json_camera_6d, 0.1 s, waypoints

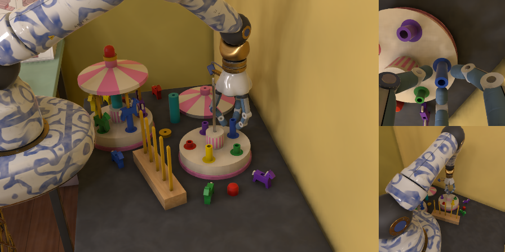R 115 -15 1246, 3 85 53, 99 -9 8, 30, tips 0 -23 147, 20 11 147, -20 11 147. Base. Camera 759, -4 -84 -55
{"arm": {"position": [0.115, -0.015, 1.246], "rotation": [-0.115, -0.523, 0.845, 0.993, -0.085, 0.082], "gripper": 0.030, "thumb": [0.000, -0.023, 0.147], "index": [0.020, 0.011, 0.147], "middle": [-0.020, 0.011, 0.147]}, "base": [0.000, 0.000, 0.000]}

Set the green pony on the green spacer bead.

{"arm": {"position": [0.114, -0.040, 1.230], "rotation": [-0.115, -0.523, 0.845, 0.993, -0.085, 0.082], "gripper": 0.039, "thumb": [0.000, -0.029, 0.147], "index": [0.026, 0.015, 0.147], "middle": [-0.026, 0.014, 0.147]}, "base": [0.000, 0.000, 0.001]}
